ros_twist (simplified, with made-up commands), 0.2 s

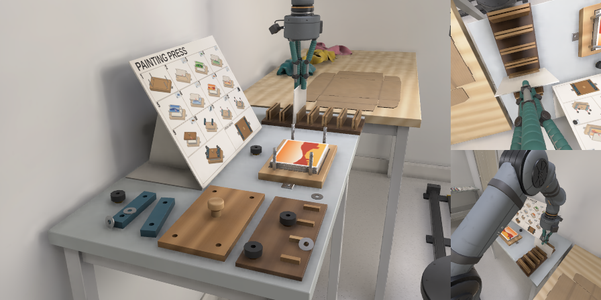R 641 72 116, -1 0 -100, -48 88 0, 7. Base. Camera 372 1311 416, 35 -86 -37, -93 -37 -2

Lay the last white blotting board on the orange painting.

twist: {linear: {x: 0.092, y: 0.000, z: 0.030}, angular: {x: 0.00, y: 0.00, z: 0.00}}
gripper: {position: 0.000}
cmd_vel: {linear: {x: 0.000, y: 0.000}, angular: {z: 0.00}}
